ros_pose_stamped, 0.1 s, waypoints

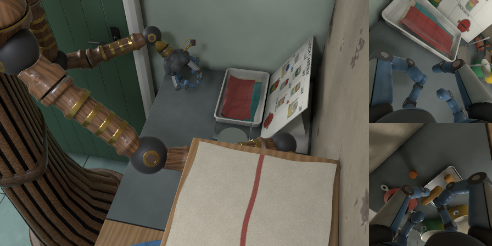R 747 -478 863, -5 2 -100, -94 32 5, 19, tips 0 -15 177, 34 0 132, 0 24 180, -34 0 132. L 651 114 906, 52 -42 -74, 53 -52 67, 27, tips 0 20 172, 34 0 132, 0 -27 179, -34 0 132. Base. Camera 323 -1169 2155, 13 65 -75, 96 -27 -6
right_pose: {position: {x: 0.7471, y: -0.4783, z: 0.8629}, orientation: {x: 0.581, y: -0.813, z: -0.022, w: 0.015}}
right_gripper: {position: 0.0195}
right_thumb: {thumb_x: 0.0000, thumb_y: -0.0153, thumb_z: 0.1769}
right_index: {index_x: 0.0339, index_y: 0.0002, index_z: 0.1319}
right_middle: {middle_x: -0.0001, middle_y: 0.0237, middle_z: 0.1796}
right_ring: {ring_x: -0.0342, ring_y: -0.0001, ring_z: 0.1325}
left_pose: {position: {x: 0.6512, y: 0.1138, z: 0.9060}, orientation: {x: 0.856, y: 0.370, z: 0.168, w: 0.318}}
left_gripper: {position: 0.0272}
left_thumb: {thumb_x: 0.0000, thumb_y: 0.0198, thumb_z: 0.1722}
left_index: {index_x: 0.0343, index_y: -0.0001, index_z: 0.1318}
left_middle: {middle_x: 0.0000, middle_y: -0.0270, middle_z: 0.1792}
left_ring: {ring_x: -0.0342, ring_y: 0.0000, ring_z: 0.1318}
base: {forward: 0.0000, left: 0.0000, turn_left: 0.000}

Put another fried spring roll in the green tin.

right_pose: {position: {x: 0.7437, y: -0.4721, z: 0.8679}, orientation: {x: 0.581, y: -0.813, z: -0.022, w: 0.015}}
right_gripper: {position: 0.0167}
right_thumb: {thumb_x: 0.0000, thumb_y: -0.0139, thumb_z: 0.1758}
right_index: {index_x: 0.0340, index_y: 0.0002, index_z: 0.1318}
right_middle: {middle_x: -0.0001, middle_y: 0.0215, middle_z: 0.1787}
right_ring: {ring_x: -0.0343, ring_y: -0.0002, ring_z: 0.1324}
left_pose: {position: {x: 0.6518, y: 0.1144, z: 0.9056}, orientation: {x: 0.856, y: 0.370, z: 0.168, w: 0.318}}
left_gripper: {position: 0.0276}
left_thumb: {thumb_x: 0.0000, thumb_y: 0.0196, thumb_z: 0.1723}
left_index: {index_x: 0.0344, index_y: -0.0001, index_z: 0.1318}
left_middle: {middle_x: 0.0002, middle_y: -0.0270, middle_z: 0.1797}
left_ring: {ring_x: -0.0346, ring_y: 0.0000, ring_z: 0.1325}
base: {forward: -0.0001, left: -0.0001, turn_left: 0.000}
